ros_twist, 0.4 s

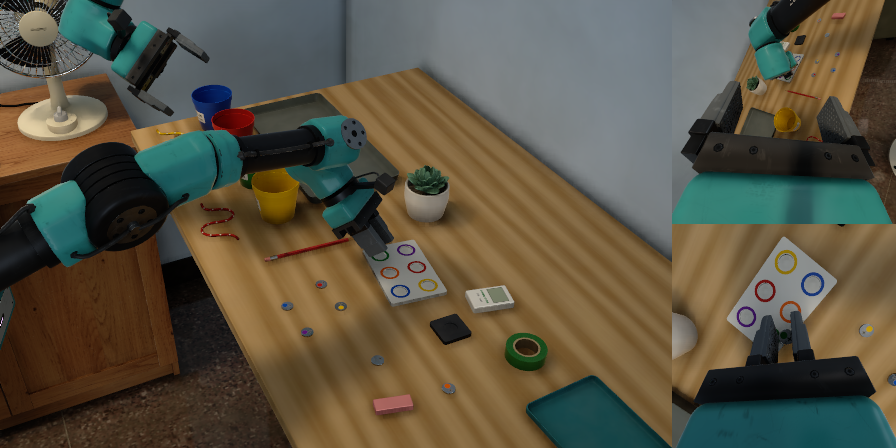R 810 135 59, 55 -34 -77, -52 -85 0, 19. L 504 269 313, 78 -52 -36, -61 -46 -64, 94. Camera 629 -893 871, 8 80 -60, 99 -11 -1

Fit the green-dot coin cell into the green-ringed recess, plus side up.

right_twist: {linear: {x: 0.028, y: 0.057, z: -0.044}, angular: {x: -0.01, y: -0.01, z: 0.24}}
right_gripper: {position: 0.016}
left_twist: {linear: {x: 0.000, y: 0.000, z: 0.000}, angular: {x: 0.00, y: 0.00, z: 0.00}}
left_gripper: {position: 0.094}
